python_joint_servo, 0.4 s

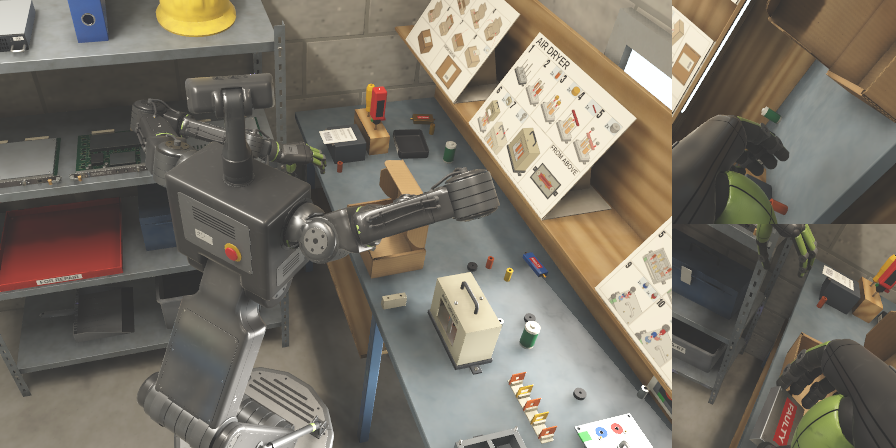R joints -31 129 3 140 26 -2 82, 312 -168 981, -10 20 -97, 68 73 8, 53, tips 15 15 124, 21 80 125, 4 85 125, -12 76 122, -28 78 109. L joints 72 61 -91 129 20 -38 46, 461 115 971, 44 -11 -89, -59 71 -38, 65, tips 15 -7 124, 21 -87 125, 4 -87 125, -13 -87 122, -27 -89 109. Torso joints 453. Base. Camera -771 -728 2121, 64 38 -67, 55 -84 4
right.servo_j([-0.549, 2.244, 0.059, 2.447, 0.449, -0.033, 1.422])
right.gripper.move(0.053)
right.move_thumb(0.015, 0.015, 0.124)
right.move_index(0.021, 0.080, 0.125)
right.move_middle(0.004, 0.085, 0.125)
right.move_ring(-0.012, 0.076, 0.122)
right.move_little(-0.028, 0.078, 0.109)
left.servo_j([1.249, 1.060, -1.596, 2.254, 0.346, -0.667, 0.811])
left.gripper.move(0.065)
left.move_thumb(0.015, -0.007, 0.124)
left.move_index(0.021, -0.087, 0.125)
left.move_middle(0.004, -0.087, 0.125)
left.move_ring(-0.013, -0.087, 0.122)
left.move_little(-0.027, -0.089, 0.109)
torso.move(0.453)
base.move(0.000, 0.000, 0.000)

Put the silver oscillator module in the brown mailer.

right.servo_j([-0.711, 2.330, 0.288, 2.456, 0.360, -0.368, 1.429])
right.gripper.move(0.038)
right.move_thumb(0.016, 0.039, 0.119)
right.move_index(0.021, 0.066, 0.123)
right.move_middle(0.004, 0.074, 0.123)
left.servo_j([1.250, 1.062, -1.595, 2.258, 0.347, -0.668, 0.811])
left.move_thumb(0.015, -0.006, 0.124)
left.move_index(0.021, -0.086, 0.125)
left.move_middle(0.004, -0.086, 0.125)
